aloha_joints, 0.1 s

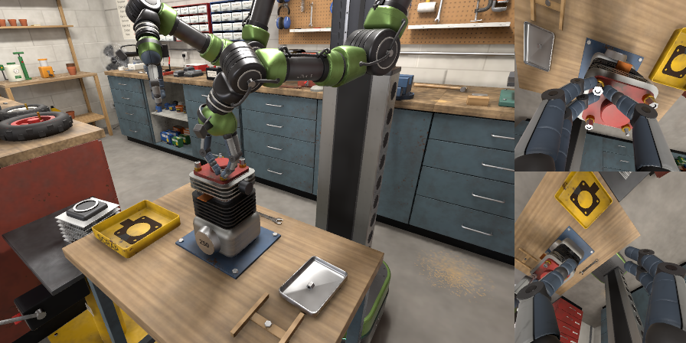R joints 22 15 107 41 -106 121, 535 -335 385, 0 0 -100, -59 -81 0, 70, tips 0 -45 145, 12 43 147, -12 43 146. L joints -24 24 72 32 -72 122, 586 -59 254, 2 2 -100, 20 -98 -2, 4, tips 0 12 146, 12 -13 147, -12 -7 147. Torso joints 830. Base. Camera 1027 395 549, -70 -56 -44, -61 79 -4
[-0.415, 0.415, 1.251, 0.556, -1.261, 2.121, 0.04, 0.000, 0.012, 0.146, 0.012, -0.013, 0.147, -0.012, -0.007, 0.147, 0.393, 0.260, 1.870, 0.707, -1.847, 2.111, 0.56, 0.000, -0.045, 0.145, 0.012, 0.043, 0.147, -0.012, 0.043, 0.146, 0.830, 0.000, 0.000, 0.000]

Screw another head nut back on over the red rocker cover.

[-0.384, 0.536, 1.058, 0.694, -1.598, 1.520, 0.00, 0.000, -0.002, 0.140, 0.012, -0.002, 0.143, -0.012, -0.001, 0.143, 0.392, 0.261, 1.868, 0.707, -1.847, 2.111, 0.56, 0.000, -0.045, 0.145, 0.012, 0.043, 0.147, -0.012, 0.043, 0.146, 0.830, 0.000, 0.000, 0.000]
